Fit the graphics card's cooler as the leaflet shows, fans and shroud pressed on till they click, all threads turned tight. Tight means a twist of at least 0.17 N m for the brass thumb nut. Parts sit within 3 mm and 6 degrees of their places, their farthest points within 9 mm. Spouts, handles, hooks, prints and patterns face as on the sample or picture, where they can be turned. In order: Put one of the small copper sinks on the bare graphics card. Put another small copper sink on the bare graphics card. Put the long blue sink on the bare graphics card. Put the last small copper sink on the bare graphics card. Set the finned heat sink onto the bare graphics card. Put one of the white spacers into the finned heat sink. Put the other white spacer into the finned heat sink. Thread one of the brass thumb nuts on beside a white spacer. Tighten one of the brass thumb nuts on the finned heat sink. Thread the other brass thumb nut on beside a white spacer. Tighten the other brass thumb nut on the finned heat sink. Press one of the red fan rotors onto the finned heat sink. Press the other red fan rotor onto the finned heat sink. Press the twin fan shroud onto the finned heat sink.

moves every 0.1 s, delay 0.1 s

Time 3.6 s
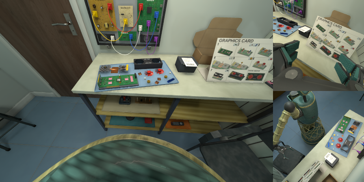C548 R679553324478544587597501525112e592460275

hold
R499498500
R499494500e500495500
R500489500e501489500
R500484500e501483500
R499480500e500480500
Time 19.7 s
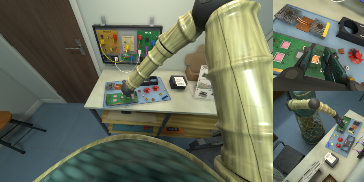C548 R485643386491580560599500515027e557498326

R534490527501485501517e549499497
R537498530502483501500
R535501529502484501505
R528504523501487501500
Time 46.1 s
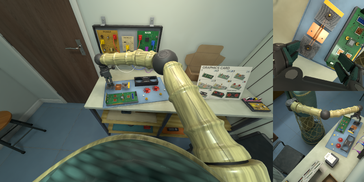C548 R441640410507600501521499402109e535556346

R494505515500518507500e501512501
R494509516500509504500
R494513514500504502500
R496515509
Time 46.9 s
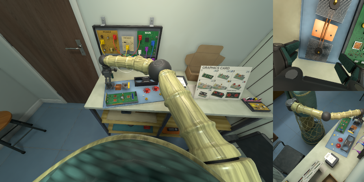C548 R438648418500600500502500400112e532567347

R500501500e501506501
hold
hold
hold
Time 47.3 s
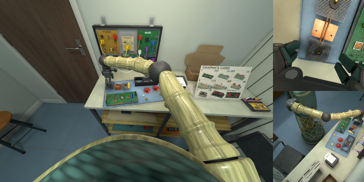C548 R438648418500600500503500400112e532568347

R502507499500500500497
R504514498
R504516499
R502514500
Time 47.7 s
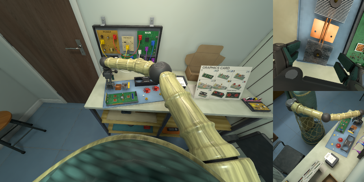C548 R439653418500600500503500400109e533570347

R500513499
R499513499
R500513500
R500512500e499511500
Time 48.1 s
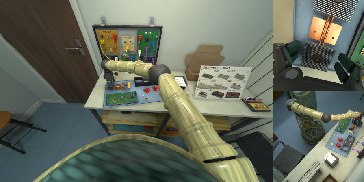C548 R439659418500600500503500400109e532573347

R500507500
hold
hold
R500499499500501500474
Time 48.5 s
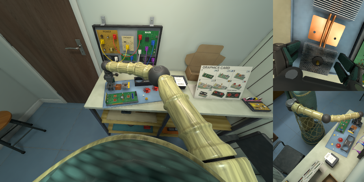C548 R439660418500600500503500400109e532575347

hold
R500500500
hold
hold
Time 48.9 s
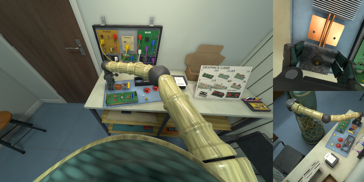C548 R439660418500600500502500400088e532575347

hold
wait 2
R500491500
R500479500
R501463500
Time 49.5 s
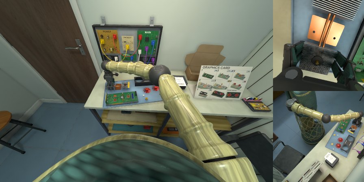C548 R439657417499600500502500400088e534572347

R503452499e506474500
R509452495500503498500e515472500
R516461493500509499500e521474502
R517474494500522499500
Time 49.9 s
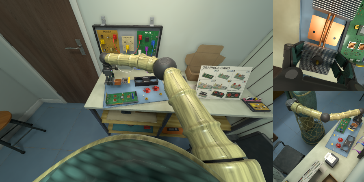C548 R443639416499600500495500400088e541561348

R515487494499535499500
R513493494499541498500e510487500
R514495494499541498500e512489500
R517496493499540498500e514487499
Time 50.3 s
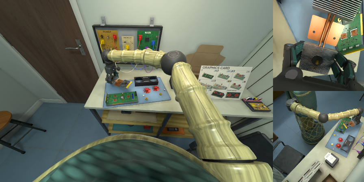C548 R449635413499600500441499420088e548555348

R520497491499541498500e517485498
R521497491499541498500e517485498
R521497491499541499500e517484498
R521498491498541499500e516484497
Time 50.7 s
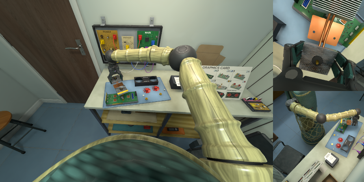C548 R457635410499600501404499471088e557548347

R522498491498540499500e514484497
R521498490498540499500e515484496
R522498490498541499500e515484496
R521498491498540500500e515484495
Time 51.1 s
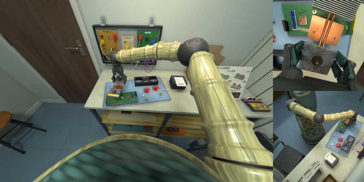C548 R466635406500600501406500533088e564540345

R520497492498541500500e513484495
R517498492498541500500e510485495
R514498493499540500500e506485495
R512499494499539500500e504486495
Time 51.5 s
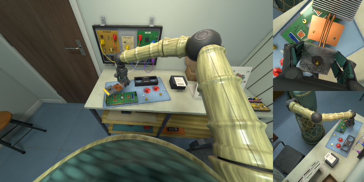C548 R474635403501600501444499583088e567532342

R510499495499536501500e503486495
R512501495499527501500e506490496
R514503493499517501500
R513507494499508502500
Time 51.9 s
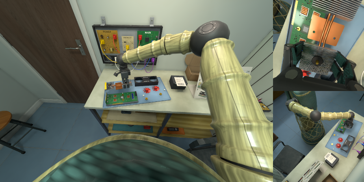C548 R479637400501600500484500599088e569527340

R511510495
R506510497
R501507498
R499504499
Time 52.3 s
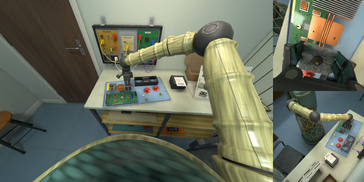C548 R482642399501600500486500599088e571528340

R500502499
R500499500500500502500
R500498500
hold
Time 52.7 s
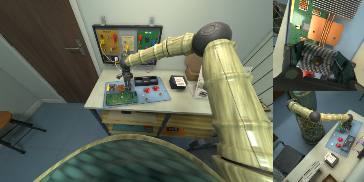C548 R482643399500600500486500599088e571528341

hold
hold
R501498490e506498499
R503499479e509492496
R505499472501500501500e510487494
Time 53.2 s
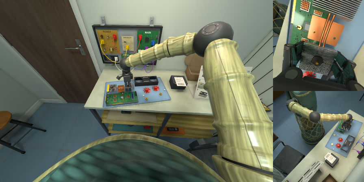C548 R483643395500600500486500599088e572527340

R506498471e509487494
R504498475e507490495
R503500481500500501500e505494497
R501502488e503499499
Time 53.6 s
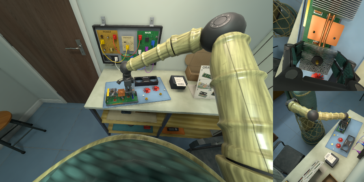C548 R484644385501600502486499599088e574521337

R501505492e502503501
R500507495e501505502
R500507498e500506503
R500506500e501505502
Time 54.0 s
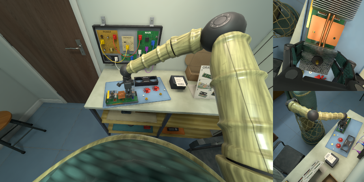C548 R485648382501600501486499599088e574522338

R500504500e501506502
R500504499e501506502
R500505499e501506502
R500506499e500507503
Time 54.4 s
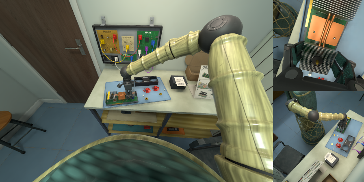C548 R485651382501600502486499599088e573524339

R500507499e500507503
R500508499e500507503
R499508499e499508503
R500505500e500506502
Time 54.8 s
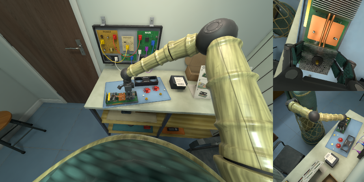C548 R485655382501600502486499599088e572526340

R500502500e502505502
Re502503501
hold
hold
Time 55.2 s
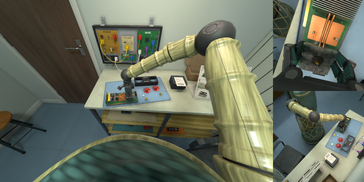C548 R485655383500600502486498599088e572527340

hold
R500501499500501499510
hold
R500501500500500500500
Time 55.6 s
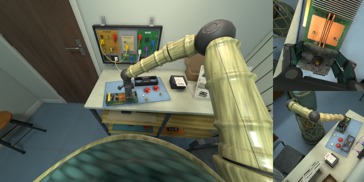C548 R485656382502600502487498599099e571527340

hold
hold
hold
hold
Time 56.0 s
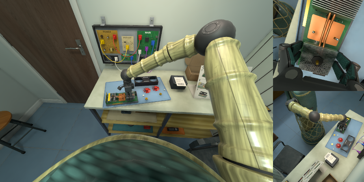C548 R485656383501600502487498599099e572527340

R500490500e505496498
R501478500e509490495
R507467501e515483491
R512464501499496501496e521482489
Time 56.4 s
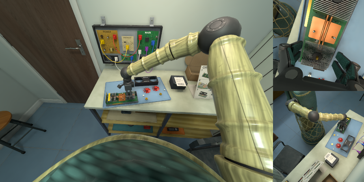C548 R486647383501600502487498599099e575523338

R511474502499482503500e526497494
R507490501498468504493e530516500
R505499501497461505500e529527504
R504499501497460505496e526527504
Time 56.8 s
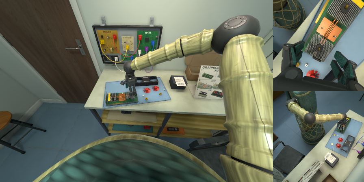C548 R490640383496600499448499586091e587526337

R505498500496460505500e521527504
R506498500495460504497e516527504
R507499501495461503500e511525504
R507500501495461502496e506522504
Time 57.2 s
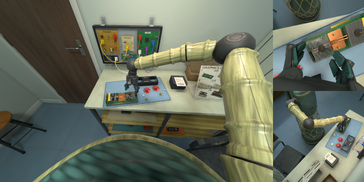C548 R492640383494599488409499541084e595538338

R508500500495461501500e501520505
R508500500495462501497e498516505
R509499501495462500500e494512505
R510500502495462499496e491510505
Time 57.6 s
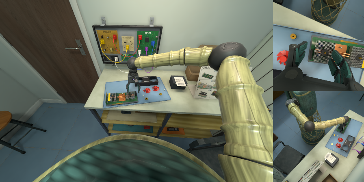C548 R496640384502598479401499484077e595545340

R509500501495463498500e490506504
R509500501495464497497e488503504
R509500501496465497500e489500503
R509500502497465496497e489496502
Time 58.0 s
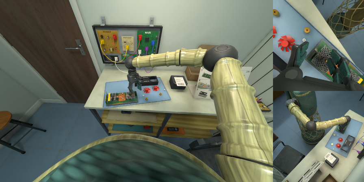C548 R501640384518596478424499435069e591547342

R509499502497465496500e489495502
R508499501498466496497e491494501
R509500501499467495500e494493500
R509500502499467495497e495490499
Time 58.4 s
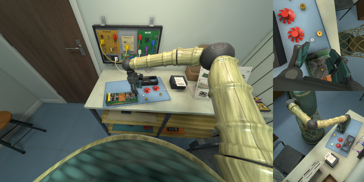C548 R505639385534593488467500406064e587544342

R508499502499467495500e497489498
R508500502500468495497e501489497
R508500502500468496500e502490497
R508499502501469496497e505489496
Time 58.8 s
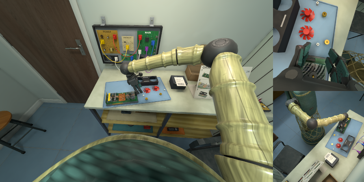C548 R508639386542591506516499401058e587540341

R507500502502470496500e507488495
R506500502502470496497e509487494
R506500502502470497500e512488493
R505500502503471497497e515489492
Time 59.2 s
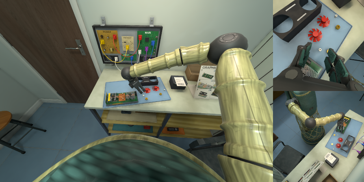C548 R511640387539588528559500419052e591535339

R504500501503471498500e515491492
R504500501503472498497e518490491
R503500501504472498500e520491490
R503500501504472498497
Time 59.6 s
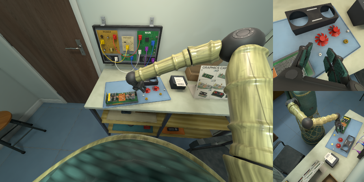C548 R513640388526584547587500451046e598530335

R503500501503472499500e525495488
R502500501503473500500
R502501500504474500500e528500488
R502501500504475500496
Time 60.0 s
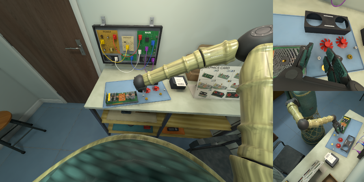C548 R514640388506581559600500491043e609529330

R504502501503480501500
R506504501502485501500e521505490
R508508502e517508494
R510513502500498500500e511510498
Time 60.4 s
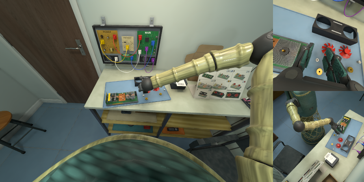C548 R516642389492579561599500514039e618530326

R506514501
R502510500
R500506500
R500503500
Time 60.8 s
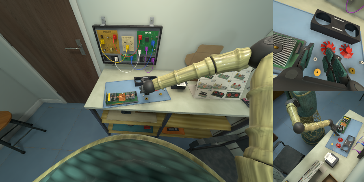C548 R518646389491579561599500514039e619533326

R500502500
hold
hold
hold
R499507500500500500493
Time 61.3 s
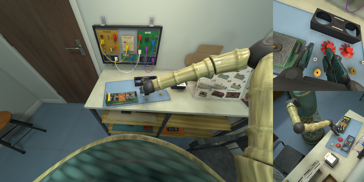C548 R518647389492579561599500514039e619534326

R499515500500500500488
R499518500e501516505
R499516500e500516505
R500513500e499513504
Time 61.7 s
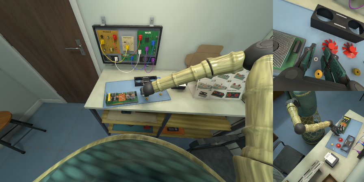C548 R518653389492579561599500514027e618540328

R500510500
R499507499
hold
hold
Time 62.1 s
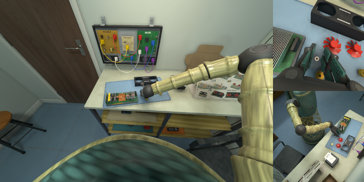C548 R518657389492579561599500514027e618542329

R500499500500500500483
hold
hold
hold
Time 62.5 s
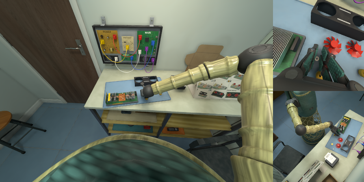C548 R518657389492579561599500514013e618542329

hold
R500500500500500500497
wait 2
R500491500
R499480500
R497468500e501476492
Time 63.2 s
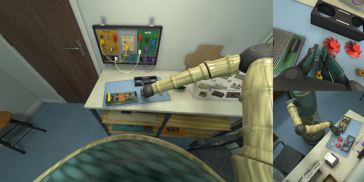C548 R518653389491579561599500514013e618538328

R493461500e499472491
R482462500e487473497
R468468500e476476504
R457481501e466486512
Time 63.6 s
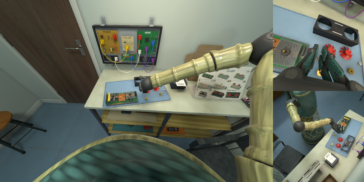C548 R510637389491579561599500514013e613527327

R452492501e458498518
R450498501e457502519
R451500501e456504518
R453501500e458505515
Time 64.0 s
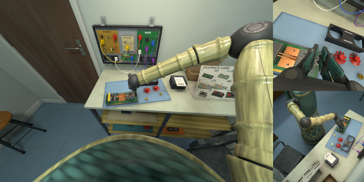C548 R489635390492579561599500514013e594527335

R456502500e461506513
R464505500500501500500e468509511
R472508500e474509509
R482511500e482510507
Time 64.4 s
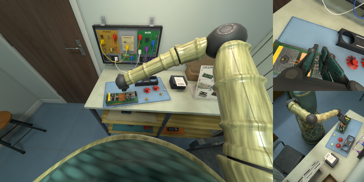C548 R473637390493579560599500513013e579530340

R489512500e489510506
R495511500
R499509500
R500505500
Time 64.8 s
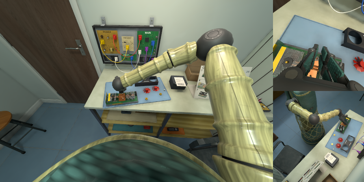C548 R470643390492579560599500513013e576534342

R500503500
R500501500
hold
hold
R499502500
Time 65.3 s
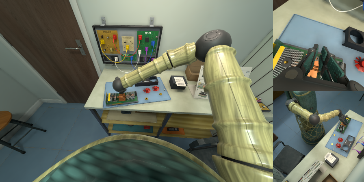C548 R470643390492579561599500513013e576534342

R498505499
R498506499
R499507500
R500508500e501508502
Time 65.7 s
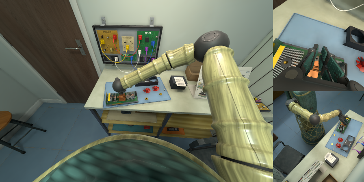C548 R469646390492579561599500513013e575536343

R500509499
R501513499
R501517500
R501519500
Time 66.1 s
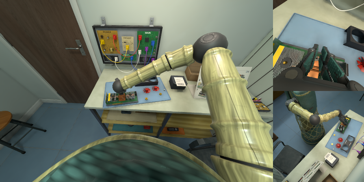C548 R469648390492579561599500513013e574537344

R500514501
hold
hold
hold
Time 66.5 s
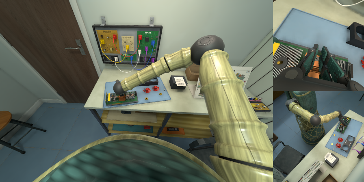C548 R469651390492579561599500513013e574539344

hold
R499500500500500500505
hold
hold
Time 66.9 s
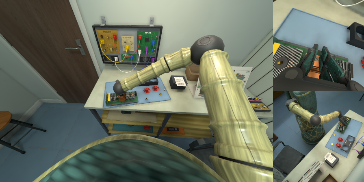C548 R469651390492579561599500513018e574539344

hold
hold
hold
R501489500e505495498
R504478500e510487495
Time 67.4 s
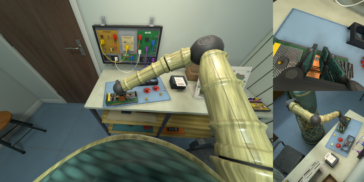C548 R469649390492579561599500513018e575539343

R515471502e519479491
R528470505500501500503e527475487
R535478507500510500500e523484490
R538489506500519500505e514492494
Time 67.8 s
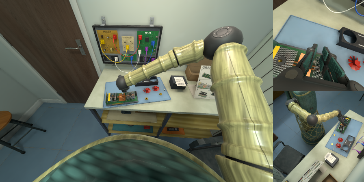C548 R480638392496579561600500507021e583530339

R544496508500523500500e514496495
R550499509500522500503e519497494
R555500509500521500500e522498493
R556500509500521499500e523499493
